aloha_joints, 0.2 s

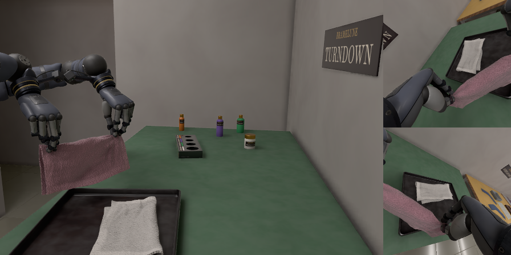R joints 111 19 -97 106 -108 99 -69, 523 -47 174, 5 -1 -100, 89 -46 5, 1, tips 13 30 124, 21 45 124, 7 46 125, -10 43 56, -22 42 51. L joints 102 43 -91 95 82 -60 28, 616 137 174, 4 -2 -100, -89 46 -5, 0, tips 17 -31 124, 22 -46 124, 4 -44 124, -10 -43 56, -22 -42 50. Torso joints 575. Base. Camera 1018 -779 404, -19 96 -21, 98 19 1
[1.780, 0.750, -1.597, 1.654, 1.423, -1.051, 0.496, 0.00, 0.017, -0.031, 0.124, 0.022, -0.046, 0.124, 0.004, -0.044, 0.124, -0.010, -0.043, 0.056, -0.022, -0.042, 0.050, 1.936, 0.330, -1.699, 1.847, -1.884, 1.732, -1.204, 0.01, 0.013, 0.030, 0.124, 0.021, 0.045, 0.124, 0.007, 0.046, 0.125, -0.010, 0.043, 0.056, -0.022, 0.042, 0.051, 0.575, 0.000, 0.000, 0.000]

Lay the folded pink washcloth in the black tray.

[1.776, 0.751, -1.596, 1.646, 1.427, -1.047, 0.487, 0.00, 0.018, -0.051, 0.117, 0.020, -0.037, 0.121, 0.005, -0.037, 0.120, -0.010, -0.043, 0.056, -0.021, -0.041, 0.051, 1.933, 0.324, -1.701, 1.836, -1.885, 1.731, -1.208, 0.00, 0.017, 0.051, 0.117, 0.020, 0.037, 0.120, 0.005, 0.037, 0.120, -0.010, 0.043, 0.056, -0.021, 0.041, 0.052, 0.575, -0.009, 0.000, -0.026]
